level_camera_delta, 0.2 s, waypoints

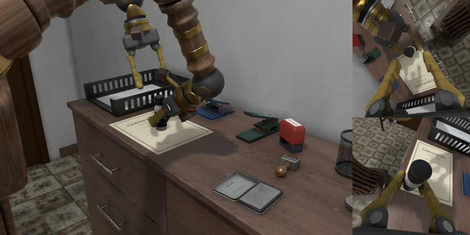R -55 342 819, -57 62 54, 69 0 72, 28. L -71 238 830, 23 95 -21, -93 15 -34, 54. Camera 442, -1 38 92, 100 3 0

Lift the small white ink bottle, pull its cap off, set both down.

R485497512501495500472 L500500500
